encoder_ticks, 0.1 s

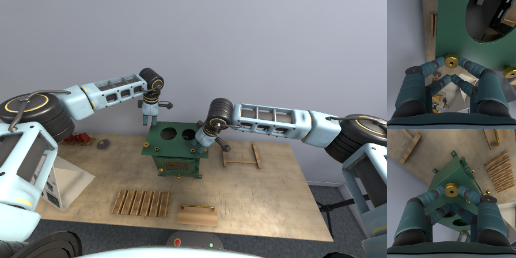R joints 82 29 -92 107 -106 74 119, 450 -8 300, 16 19 -97, -78 63 0, 18, tips 19 -17 130, 19 17 131, -19 6 127, -19 -7 127. L joints 88 31 -98 71 -98 92 -128, 560 237 299, -5 25 -97, -98 -20 0, 18, tips 18 17 130, 19 -17 131, -19 -7 127, -19 5 127. Torso joints 847. Base. Camera 132 6 782, 64 4 -77, 6 -100 0
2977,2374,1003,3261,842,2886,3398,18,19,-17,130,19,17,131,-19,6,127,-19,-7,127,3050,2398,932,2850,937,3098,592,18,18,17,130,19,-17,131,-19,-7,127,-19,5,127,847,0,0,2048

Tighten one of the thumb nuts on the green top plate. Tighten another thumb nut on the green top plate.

2973,2344,1002,3271,763,2963,3800,3,19,-7,127,19,0,124,-19,1,125,-19,-2,125,3066,2444,910,2947,882,3026,298,3,18,5,126,19,3,122,-19,0,123,-19,-3,123,846,0,0,2048
